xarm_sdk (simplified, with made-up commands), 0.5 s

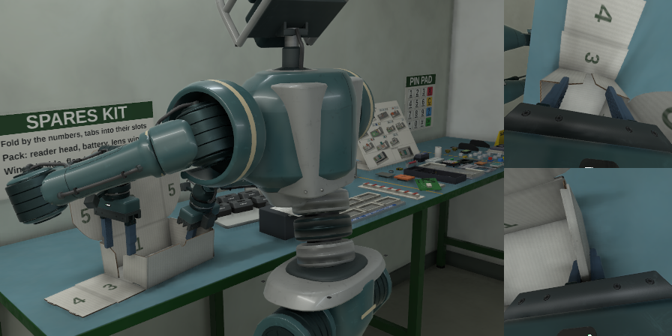R 419 -102 824, 35 -1 -94, 0 -100 1, 9. L 418 137 894, 1 0 -100, 100 2 1, 69. Base. Camera -562 891 1346, 60 -77 -22, -79 -61 -2
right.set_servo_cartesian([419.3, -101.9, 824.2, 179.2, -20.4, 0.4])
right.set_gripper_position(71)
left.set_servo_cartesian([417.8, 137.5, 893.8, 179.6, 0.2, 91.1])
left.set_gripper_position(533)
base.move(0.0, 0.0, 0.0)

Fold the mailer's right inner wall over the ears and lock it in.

right.set_servo_cartesian([419.1, -100.5, 805.6, 177.7, -20.4, 0.9])
right.set_gripper_position(187)
left.set_servo_cartesian([417.4, 137.9, 889.6, 179.9, 0.0, 90.8])
left.set_gripper_position(538)
base.move(0.0, 0.2, 0.0)
